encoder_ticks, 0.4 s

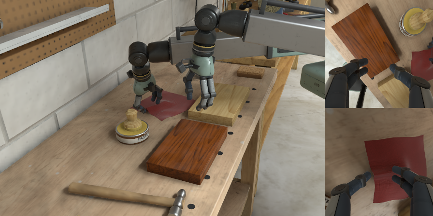R joints 19 87 274 -20 -91 135, 666 -469 32, -16 -31 -94, -87 -40 28, 46, tips 0 -26 145, 12 37 146, -12 37 146. L joints -36 99 219 -1 -92 136, 591 -215 154, 11 -7 -99, 17 -98 8, 48, tips 0 33 146, 12 -32 147, -12 -32 147. Torso joints 664. Camera 969 613 615, -28 -84 -47, -94 34 -5
2262,3041,274,1819,1016,3586,46,0,-26,145,12,37,146,-12,37,146,1642,3177,219,2040,1005,3591,48,0,33,146,12,-32,147,-12,-32,147,664

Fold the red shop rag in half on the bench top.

2262,3035,273,1817,1021,3589,46,0,-26,145,12,38,146,-12,38,146,1642,3177,219,2040,1005,3591,48,0,33,146,12,-32,146,-12,-32,147,664
